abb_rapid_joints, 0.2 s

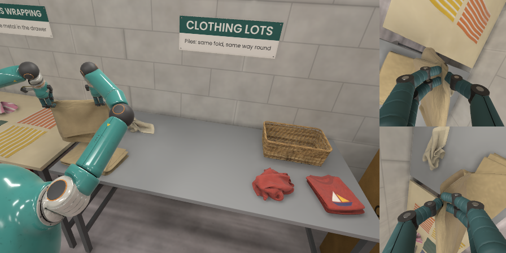R joints 142 46 -76 70 -86 84 33, 650 -17 311, 46 19 -87, -79 -37 -49, 0, tips 0 -8 144, 12 5 145, -12 9 146. L joints 144 69 -76 100 -89 105 84, 554 202 314, 45 20 -87, 79 36 49, 1, tips 0 10 144, 12 -10 144, -12 -7 146. Torso joints 357. Base. Camera -297 -685 828, 84 16 -52, 22 -98 4
T_ROB_R: MoveAbsJ [141.6,46.2,-75.6,69.9,-85.5,83.8,32.6], vmax, fine, tool0;
T_ROB_R: g_MoveTo 0.0;
T_ROB_R: Set_thumb [0.0,-8.4,144.5];
T_ROB_R: Set_index [11.5,5.0,145.3];
T_ROB_R: Set_middle [-11.5,9.0,146.0];
T_ROB_L: MoveAbsJ [143.7,69.5,-75.6,100.3,-89.3,104.9,83.6], vmax, fine, tool0;
T_ROB_L: g_MoveTo 1.2;
T_ROB_L: Set_thumb [0.0,9.7,143.8];
T_ROB_L: Set_index [11.5,-9.8,144.2];
T_ROB_L: Set_middle [-11.5,-7.3,145.6];
Set_torso [357.3];
Set_base [0.0,0.0,0.0];

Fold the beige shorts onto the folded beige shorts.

T_ROB_R: MoveAbsJ [141.6,47.0,-76.2,69.4,-86.6,83.8,35.3], vmax, fine, tool0;
T_ROB_R: Set_thumb [0.0,15.1,130.2];
T_ROB_R: Set_index [11.5,-12.8,135.9];
T_ROB_R: Set_middle [-11.5,-10.0,136.4];
T_ROB_L: MoveAbsJ [142.5,67.8,-75.4,96.9,-91.8,102.0,78.2], vmax, fine, tool0;
T_ROB_L: g_MoveTo 0.4;
T_ROB_L: Set_thumb [0.0,-11.7,131.0];
T_ROB_L: Set_index [11.5,4.4,137.6];
T_ROB_L: Set_middle [-11.5,10.3,136.1];
Set_base [0.2,-0.2,0.0];
